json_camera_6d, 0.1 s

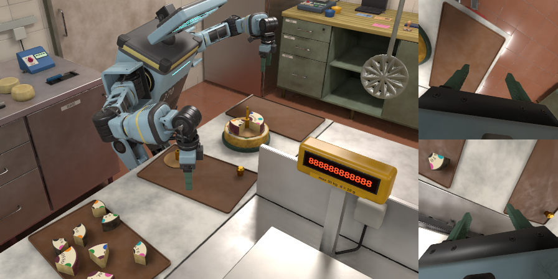R -62 120 1281, 1 84 54, 1 -54 84, 79. L 284 -370 2034, 1 84 54, 41 -49 77, 81. Base. Camera 1003, -1 -84 -54
{"right": {"position": [-0.062, 0.120, 1.281], "rotation": [-1.000, 0.002, 0.018, 0.014, -0.543, 0.840], "gripper": 0.079}, "left": {"position": [0.284, -0.370, 2.034], "rotation": [-0.910, -0.218, 0.352, 0.414, -0.491, 0.766], "gripper": 0.081}, "base": [0.000, 0.000, 0.000]}

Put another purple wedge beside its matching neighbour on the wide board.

{"right": {"position": [-0.107, 0.139, 1.252], "rotation": [-0.997, 0.045, -0.060, -0.075, -0.535, 0.842], "gripper": 0.079}, "left": {"position": [0.284, -0.370, 2.034], "rotation": [-0.910, -0.218, 0.352, 0.414, -0.491, 0.766], "gripper": 0.081}, "base": [0.000, 0.000, 0.000]}
